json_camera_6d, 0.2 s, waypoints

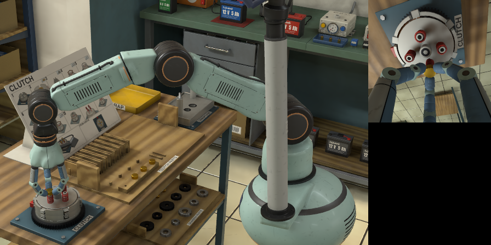R -367 183 1671, -3 89 46, 28 45 -85, 15, tips 0 -15 146, 14 7 146, -13 8 145. Base. Camera 1049, 3 -89 -46
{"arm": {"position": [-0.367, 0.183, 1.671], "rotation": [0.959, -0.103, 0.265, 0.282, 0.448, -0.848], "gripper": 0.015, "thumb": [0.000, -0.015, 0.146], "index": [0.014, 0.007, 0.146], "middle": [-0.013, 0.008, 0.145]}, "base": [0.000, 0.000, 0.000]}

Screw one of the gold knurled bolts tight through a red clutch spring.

{"arm": {"position": [-0.367, 0.183, 1.672], "rotation": [0.972, 0.134, -0.195, -0.235, 0.441, -0.866], "gripper": 0.000, "thumb": [0.000, -0.004, 0.140], "index": [-0.001, 0.000, 0.138], "middle": [0.001, 0.000, 0.137]}, "base": [0.000, 0.000, 0.000]}
